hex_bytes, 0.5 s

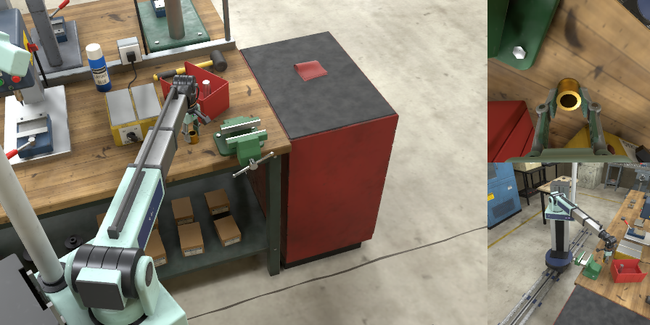R -247 1287 1452, 0 100 0, -64 0 -76, 37. Base. Camera 1315, -3 70 71, 100 4 0

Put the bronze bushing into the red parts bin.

746722436800800800B6D800800800
